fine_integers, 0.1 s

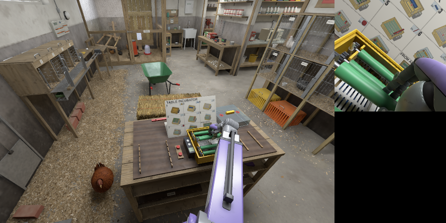R 547 -335 979, -3 0 -100, 99 -10 -3, 19, tips 15 31 122, 24 65 123, 6 65 123, -8 29 64, -17 31 57. Base. Camera 38 145 1696, 75 -23 -62, -29 -96 0
54715,-33452,97944,-23150,-20920,413,1905,1511,3063,12193,2364,6470,12292,640,6466,12253,-817,2859,6434,-1704,3111,5655,0,0,0

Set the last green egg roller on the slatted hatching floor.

54653,-33402,97688,-23023,-20812,252,435,1755,4966,11492,2249,5614,12092,606,5430,11810,-861,2879,6269,-1635,3110,5725,-2,2,1
